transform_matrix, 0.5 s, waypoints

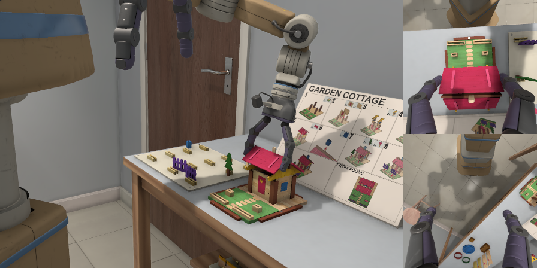R 346 -50 386, 0 0 -100, 0 100 0, 126, tips 0 -74 146, 0 74 147. L 379 452 105, -17 -23 -96, -81 58 0, 108, tips 0 64 146, 0 -60 147. Base. Camera 536 -445 417, -32 91 -28, 94 34 3
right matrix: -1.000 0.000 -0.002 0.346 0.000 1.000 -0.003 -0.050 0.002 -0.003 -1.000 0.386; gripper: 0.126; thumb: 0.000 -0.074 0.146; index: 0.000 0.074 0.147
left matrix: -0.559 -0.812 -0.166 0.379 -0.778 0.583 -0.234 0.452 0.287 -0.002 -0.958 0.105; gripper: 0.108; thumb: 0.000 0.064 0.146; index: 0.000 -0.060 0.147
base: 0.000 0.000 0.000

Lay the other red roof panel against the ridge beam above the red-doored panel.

left matrix: -0.559 -0.812 -0.166 0.381 -0.778 0.583 -0.234 0.455 0.287 -0.001 -0.958 0.092; gripper: 0.093; thumb: 0.000 0.056 0.148; index: 0.000 -0.049 0.148
